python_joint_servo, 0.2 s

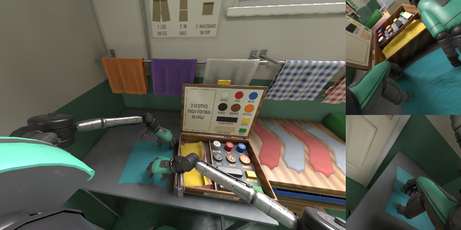R joints 51 6 -88 82 78 -39 -40, 290 226 19, -3 21 -98, -21 95 21, 38, tips 15 23 123, 21 77 126, 4 77 125, -13 77 122, -27 79 109. L joints 57 61 -79 85 -74 49 116, 458 276 17, -3 7 -100, -32 95 8, 45, tips 15 -17 124, 21 -79 125, 4 -76 125, -12 -77 121, -28 -79 109. Torso joints 323. Base. Head 26 35. Camera 100 39 593, 70 35 -62, 44 -90 -2
right.servo_j([0.898, 0.103, -1.538, 1.427, 1.366, -0.682, -0.701])
right.gripper.move(0.038)
right.move_thumb(0.015, 0.023, 0.123)
right.move_index(0.021, 0.077, 0.126)
right.move_middle(0.004, 0.077, 0.125)
right.move_ring(-0.013, 0.077, 0.122)
right.move_little(-0.027, 0.079, 0.109)
left.servo_j([0.987, 1.073, -1.377, 1.475, -1.286, 0.853, 2.019])
left.gripper.move(0.045)
left.move_thumb(0.015, -0.017, 0.124)
left.move_index(0.021, -0.079, 0.125)
left.move_middle(0.004, -0.076, 0.125)
left.move_ring(-0.012, -0.077, 0.121)
left.move_little(-0.028, -0.079, 0.109)
torso.move(0.323)
base.move(0.000, 0.000, 0.000)
head.move(0.451, 0.619)

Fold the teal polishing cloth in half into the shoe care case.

right.servo_j([0.894, 0.114, -1.537, 1.424, 1.374, -0.683, -0.716])
right.gripper.move(0.057)
right.move_thumb(0.015, 0.004, 0.124)
left.servo_j([0.989, 1.060, -1.383, 1.468, -1.296, 0.852, 2.029])
left.gripper.move(0.051)
left.move_index(0.021, -0.085, 0.126)
left.move_middle(0.004, -0.082, 0.126)
